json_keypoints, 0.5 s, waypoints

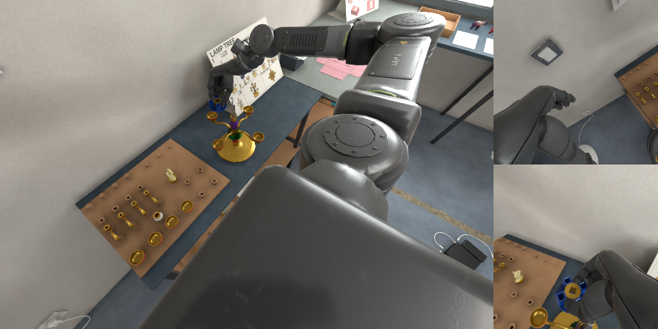R 413 -437 268, -1 47 -88, 100 2 0, 12, tips 14 27 124, 15 64 125, 7 45 63, -10 42 56, -22 42 51. L 444 241 541, -26 0 -97, -97 0 26, 96, tips 15 12 123, 21 -106 124, 4 -106 125, -13 -107 122, -28 -104 102. Base. Head -55 57. Camera 32 -59 701, 31 -44 -84, -82 -58 0
{"right": {"points": [413.9, -493.5, 373.5, 396.6, -437.0, 267.9, 428.7, -436.4, 267.8], "thumb": [14.2, 27.2, 124.3], "index": [15.1, 63.9, 125.2], "middle": [6.7, 44.7, 62.9], "ring": [-10.5, 42.4, 55.9], "little": [-22.0, 41.7, 51.2]}, "left": {"points": [475.7, 240.9, 657.2, 388.4, 240.8, 556.5, 500.4, 240.8, 526.2], "thumb": [15.0, 12.0, 123.1], "index": [21.1, -105.6, 124.2], "middle": [4.0, -106.2, 125.3], "ring": [-12.6, -106.9, 121.5], "little": [-28.1, -104.4, 102.2]}, "base": [0.0, 0.0, 0.000], "head": [-0.958, 0.994]}

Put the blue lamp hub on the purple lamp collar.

{"right": {"points": [391.9, -538.0, 392.0, 377.3, -481.4, 286.8, 397.2, -479.9, 286.7], "thumb": [16.3, 47.1, 118.3], "index": [18.4, 44.9, 118.8], "middle": [6.7, 44.7, 62.8], "ring": [-10.7, 42.7, 55.6], "little": [-21.3, 40.8, 52.1]}, "left": {"points": [475.7, 241.0, 657.2, 388.5, 240.9, 556.4, 500.5, 240.9, 526.3]}, "base": [-0.1, -0.1, 0.000]}
